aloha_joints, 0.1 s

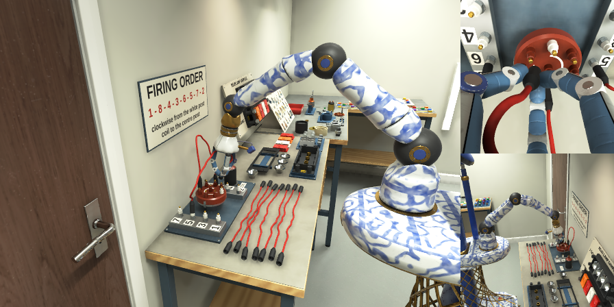R joints 3 42 -3 81 9 47 -74, 647 -26 151, 18 7 -98, 43 89 14, 9, tips 0 -19 146, 6 6 144, -9 5 147. Torso joints 579. Base. Camera 271 894 623, 32 -87 -37, -94 -34 -3
[0.046, 0.738, -0.052, 1.411, 0.158, 0.825, -1.288, 0.06, 0.000, -0.019, 0.146, 0.006, 0.006, 0.144, -0.009, 0.005, 0.147, 0.579, 0.000, 0.000, 0.000]

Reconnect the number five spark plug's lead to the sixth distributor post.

[0.012, 0.825, -0.085, 1.245, 0.128, 0.929, -1.220, 0.08, 0.000, 0.003, 0.134, -0.014, -0.008, 0.127, 0.019, -0.011, 0.125, 0.579, 0.000, 0.000, 0.001]
